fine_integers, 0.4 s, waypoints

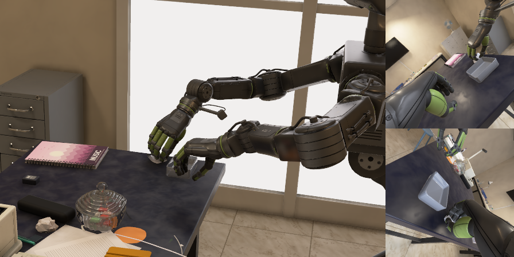R 581 26 12, 33 5 -94, 22 97 12, 4, tips 22 56 117, 22 75 124, 4 75 125, -12 73 121, -28 76 109. L 456 240 64, 36 -9 -93, -90 23 -37, 19, tips 15 -30 124, 21 -64 125, 4 -64 126, -12 -64 121, -27 -66 109. Camera 130 1742 756, 20 -92 -35, -97 -23 4
58087,2584,1231,3348,27939,1261,389,2154,5625,11702,2171,7479,12413,380,7548,12512,-1218,7336,12141,-2779,7573,10944,45552,23963,6443,-17568,22758,-4405,1924,1517,-2976,12407,2060,-6367,12533,387,-6433,12564,-1249,-6418,12144,-2749,-6613,10947

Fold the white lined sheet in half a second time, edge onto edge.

57911,2465,332,3290,28038,957,0,2187,5728,11649,2166,6833,12583,376,7539,12516,-1220,7314,12137,-2770,7612,10946,45546,24000,6442,-17569,22755,-4394,1944,1534,-2885,12497,2050,-6440,12546,387,-6427,12567,-1247,-6423,12141,-2743,-6622,10946
